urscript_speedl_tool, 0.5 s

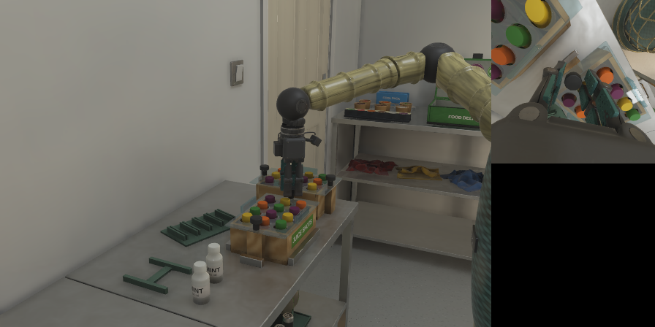R 120 461 1239, 0 100 0, 10 0 -100, 37. Base. Camera 1399, 0 30 95, 100 1 0

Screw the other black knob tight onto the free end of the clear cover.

speedl(in_tool([0.001, 0.000, 0.000, 0.00, 0.00, -0.01]), a=5)
rq_move(208)
set_base([0.000, 0.000, 0.000])
